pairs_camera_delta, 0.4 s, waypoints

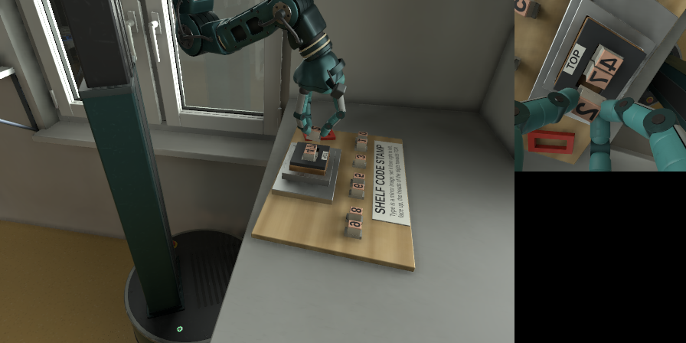R 114 -97 740, -7 81 58, -96 -22 19, 13, tips 0 -30 154, 7 4 151, -6 4 150. Base. Camera 463, -1 -82 -57

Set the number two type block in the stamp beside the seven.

position x=-1 y=+1 z=+3 rotation rx=+0.2 ry=-0.3 rz=-0.2 grip=-13 thumb thumb_x=+0 thumb_y=+7 thumb_z=-4 index index_x=-7 index_y=-4 index_z=-4 middle middle_x=+6 middle_y=-3 middle_z=-1 | base forward=+0 left=+0 turn_left=+0.0
